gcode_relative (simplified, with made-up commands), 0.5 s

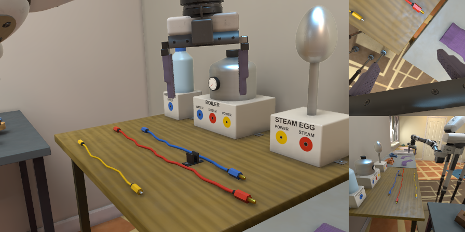R 635 -120 261, 4 1 -100, 89 -46 3, 110. Base. Camera 407 -600 345, 32 92 -24, 94 -34 -5

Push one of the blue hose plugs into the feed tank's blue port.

M100 (base) 59.3 74.7 2.2
